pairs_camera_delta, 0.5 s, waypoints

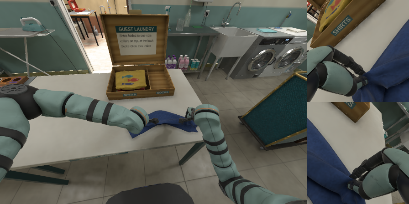R 186 96 558, -3 67 75, 17 -73 66, 0, tips 14 36 103, 18 47 106, 2 42 104. L -91 108 536, -3 67 74, 38 69 -61, 0, tips 15 -39 102, 18 -50 106, 3 -40 103. Base. Head -9 37. Camera 1314, 3 -67 -74

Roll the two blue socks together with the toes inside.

R: position x=+1 y=+19 z=+9 rotation rx=-0.5 ry=+0.0 rz=+0.0 thumb thumb_x=+5 thumb_y=+36 thumb_z=-24 index index_x=-2 index_y=-29 index_z=-17 middle middle_x=+2 middle_y=-11 middle_z=-6 | L: position x=+1 y=+18 z=+8 rotation rx=-0.1 ry=+0.1 rz=+0.0 thumb thumb_x=+3 thumb_y=-31 thumb_z=-22 index index_x=-2 index_y=+29 index_z=-16 middle middle_x=+2 middle_y=+8 middle_z=-5 | base forward=+0 left=+0 turn_left=+0.0 | head pan=-0.1 tilt=+0.0
